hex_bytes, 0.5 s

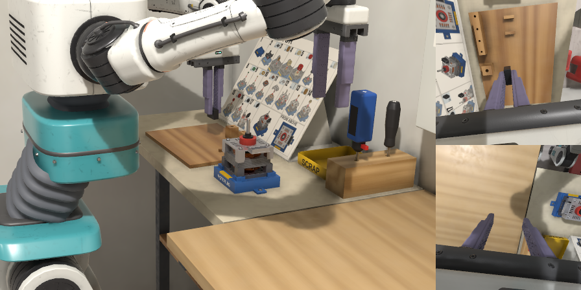R 211 307 1229, 0 100 0, -42 0 91, 64. L -2 478 1745, 1 100 0, -87 1 -50, 14. Base. Camera 575, 1 31 95, 100 -2 0

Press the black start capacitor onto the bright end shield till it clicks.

800800800800800800804A228706F57F47FEBFCFFF800800800
